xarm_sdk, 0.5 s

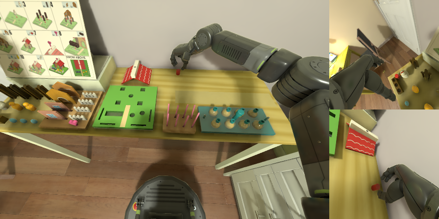R 714 -58 856, 20 -3 -98, 63 77 10, 35, tips 15 22 124, 24 72 125, 6 72 125, -10 40 66, -21 40 59. L 417 722 958, 0 0 -100, -8 -100 0, 96, tips 15 12 123, 21 -106 124, 4 -106 125, -13 -107 122, -28 -104 102. Base. Camera 165 4 1237, 57 2 -82, 2 -100 0
right.set_servo_cartesian([714.4, -58.0, 856.2, 174.1, 9.8, 139.7])
right.set_gripper_position(306)
right.move_thumb(14.8, 22.4, 124.0)
right.move_index(23.5, 71.7, 125.2)
right.move_middle(5.9, 72.2, 125.0)
right.move_ring(-9.9, 40.1, 66.1)
right.move_little(-21.1, 39.6, 59.2)
left.set_servo_cartesian([416.7, 722.5, 957.5, -180.0, -0.2, -4.7])
left.set_gripper_position(850)
left.move_thumb(15.1, 12.0, 123.1)
left.move_index(21.1, -105.7, 124.2)
left.move_middle(4.0, -106.2, 125.3)
left.move_ring(-12.5, -106.9, 121.6)
left.move_little(-28.1, -104.4, 102.2)
base.move(0.0, 0.0, 0.0)

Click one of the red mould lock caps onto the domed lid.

right.set_servo_cartesian([714.6, -58.2, 836.8, 174.1, 9.8, 139.7])
right.set_gripper_position(310)
right.move_thumb(15.1, 23.0, 124.0)
right.move_index(23.5, 72.2, 125.2)
right.move_ring(-10.0, 40.0, 65.7)
right.move_little(-20.8, 39.6, 59.2)
left.set_servo_cartesian([416.9, 722.5, 957.2, -180.0, -0.2, -4.7])
base.move(0.1, 0.2, 0.0)
